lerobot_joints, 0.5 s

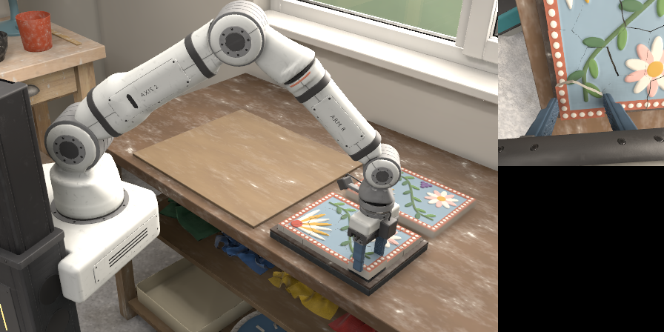R joints 70 49 89 0 42 -142, 271 -565 57, 0 0 -100, 95 -30 0, 63. Torso joints 527. Base. Camera -742 -825 873, 76 41 -51, 48 -88 1
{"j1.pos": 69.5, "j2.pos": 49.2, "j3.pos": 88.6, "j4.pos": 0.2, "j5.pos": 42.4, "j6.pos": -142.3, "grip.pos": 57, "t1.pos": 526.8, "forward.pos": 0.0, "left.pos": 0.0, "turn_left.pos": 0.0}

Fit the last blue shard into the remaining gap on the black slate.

{"j1.pos": 69.4, "j2.pos": 49.9, "j3.pos": 88.6, "j4.pos": 0.2, "j5.pos": 41.7, "j6.pos": -142.2, "grip.pos": 47, "t1.pos": 526.8, "forward.pos": 0.0, "left.pos": 0.0, "turn_left.pos": 0.0}
